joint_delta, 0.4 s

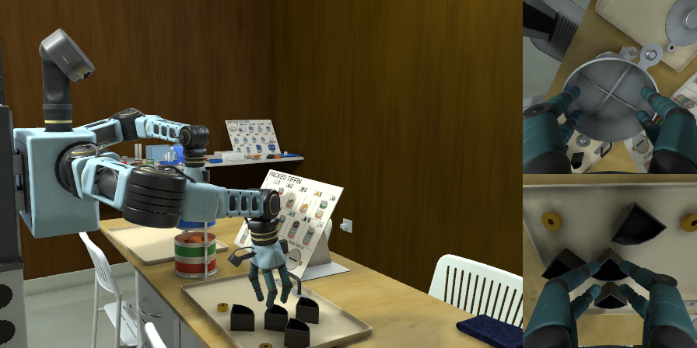R joints 99 89 -112 115 -100 72 122, 415 -403 80, 14 -1 -99, 7 100 0, 24, tips 19 -20 131, 19 20 131, -19 21 131, -19 -20 131. L joints 105 22 -98 101 -77 85 108, 426 25 192, 0 0 -100, 86 52 0, 78, tips 19 48 131, 19 -47 131, -19 -47 131, -19 47 131. Torso joints 629. Base. Camera -167 -1255 524, 54 83 -16, 84 -54 1

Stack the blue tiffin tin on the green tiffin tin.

R500500500500500500500501t500500500i500501500m500500500r500500500 L478500481509474475507533t501529491i500456481m500458482r500542483 B500500500
